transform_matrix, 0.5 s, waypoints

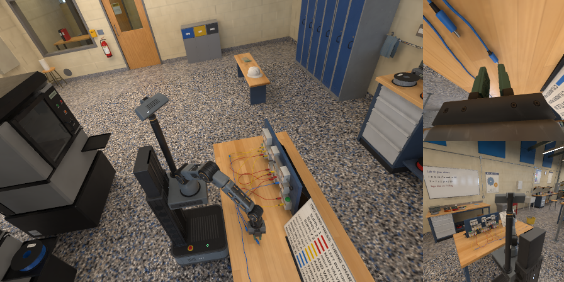R 454 -425 68, -2 -21 -98, 100 -8 0, 20. Base. Camera 323 -980 1327, -3 76 -65, 98 -9 -15
matrix: 0.083 0.996 -0.016 0.454 0.973 -0.085 -0.213 -0.425 -0.214 0.002 -0.977 0.068; gripper: 0.020
base: 0.000 0.000 0.000

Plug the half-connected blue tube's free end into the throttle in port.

matrix: -0.241 0.969 0.058 0.450 0.946 0.248 -0.210 -0.421 -0.218 0.004 -0.976 0.031
